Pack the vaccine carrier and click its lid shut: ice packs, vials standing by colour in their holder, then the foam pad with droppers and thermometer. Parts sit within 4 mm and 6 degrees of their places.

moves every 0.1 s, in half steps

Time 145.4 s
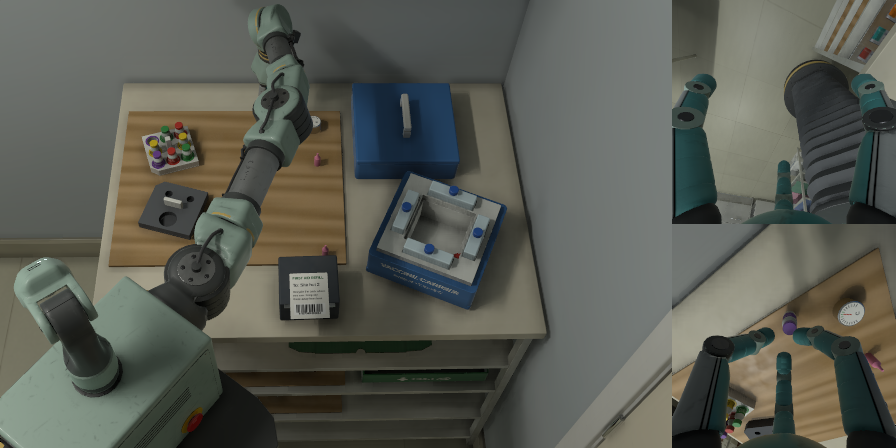C557 R477859569501600509549508413024t500480647i517510646m482510646e484788493 L331817414500600500560500580142t500582647i571459647m429459647e304763349

hold
hold
hold
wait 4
R498496493
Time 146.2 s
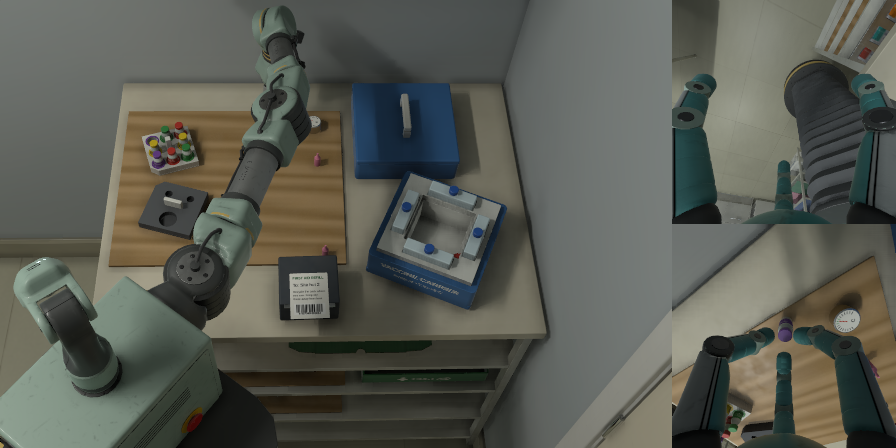C557 R479860569501599510549508413025t500480647i518510646m482510646e484789493 L331817414500600500560500580142t500582647i571459647m429459647e304763349

hold
hold
hold
R502498494t500498500i502501500m498501500
R502502494
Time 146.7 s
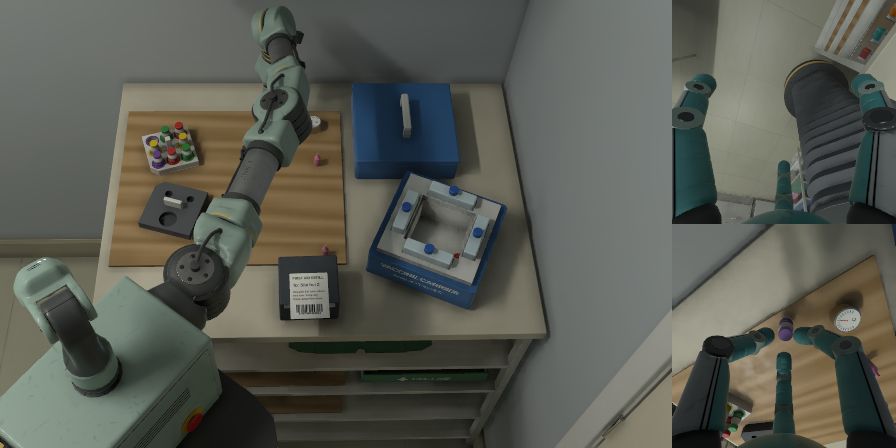C557 R478860569501599510549508413025t500479647i518510646m482510646e484789493 L331817414500600500560500580142t500582647i571459647m429459647e304763349

R502506494501502498500
R502510494
R500516494
R500520494
